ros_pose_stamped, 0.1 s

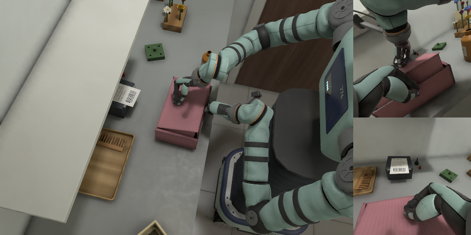R 510 -34 104, 14 57 -81, 75 -59 -29, 0, tips 12 32 104, 18 40 105, 4 38 102. L 381 -38 86, 15 -32 -93, -99 0 -16, 0, tips 12 -37 103, 18 -44 105, 3 -41 105. Base. Camera 443 496 982, 5 -47 -88, -98 -21 5
right_pose: {position: {x: 0.5103, y: -0.0343, z: 0.1039}, orientation: {x: -0.873, y: -0.376, z: -0.186, w: 0.249}}
right_gripper: {position: 0.0000}
right_thumb: {thumb_x: 0.0120, thumb_y: 0.0324, thumb_z: 0.1042}
right_index: {index_x: 0.0179, index_y: 0.0395, index_z: 0.1046}
right_middle: {middle_x: 0.0040, middle_y: 0.0376, middle_z: 0.1023}
left_pose: {position: {x: 0.3814, y: -0.0385, z: 0.0863}, orientation: {x: 0.685, y: -0.706, z: 0.172, w: 0.057}}
left_gripper: {position: 0.0000}
left_thumb: {thumb_x: 0.0125, thumb_y: -0.0370, thumb_z: 0.1033}
left_index: {index_x: 0.0184, index_y: -0.0444, index_z: 0.1053}
left_middle: {middle_x: 0.0033, middle_y: -0.0405, middle_z: 0.1048}
base: {forward: 0.0000, left: 0.0000, turn_left: 0.000}

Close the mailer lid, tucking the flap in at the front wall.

right_pose: {position: {x: 0.5040, y: -0.0340, z: 0.1157}, orientation: {x: -0.873, y: -0.377, z: -0.185, w: 0.249}}
right_thumb: {thumb_x: 0.0122, thumb_y: 0.0380, thumb_z: 0.1028}
right_index: {index_x: 0.0180, index_y: 0.0402, index_z: 0.1038}
right_middle: {middle_x: 0.0033, middle_y: 0.0404, middle_z: 0.1046}
left_pose: {position: {x: 0.3727, y: -0.0291, z: 0.0898}, orientation: {x: 0.685, y: -0.706, z: 0.171, w: 0.057}}
left_gripper: {position: 0.0038}
left_thumb: {thumb_x: 0.0125, thumb_y: -0.0279, thumb_z: 0.1037}
left_index: {index_x: 0.0183, index_y: -0.0514, index_z: 0.1057}
left_middle: {middle_x: 0.0033, middle_y: -0.0485, middle_z: 0.1053}
